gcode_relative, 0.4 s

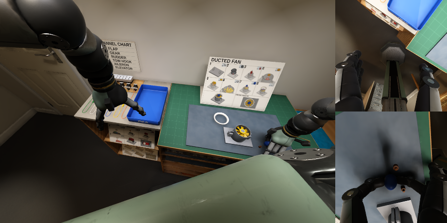R 207 -601 864, 0 0 -100, -76 66 0, 20, tips 0 -21 128, 23 87 141, 0 17 130, -23 90 139. L 405 67 1121, 0 0 -100, 0 -100 0, 126, tips 0 76 145, 23 -74 147, 0 -74 147, -23 -74 147. Base. Camera 125 -24 1469, 59 -17 -79, -28 -96 0

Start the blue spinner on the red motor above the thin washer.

T1 G91 G1 X19.0 Y26.4 Z48.1 A0.1 B0.0 C20.3 S5.2
T1 M100 (index) 0.0 -2.1 1.4
T1 M100 (ring) 0.0 -7.0 3.6
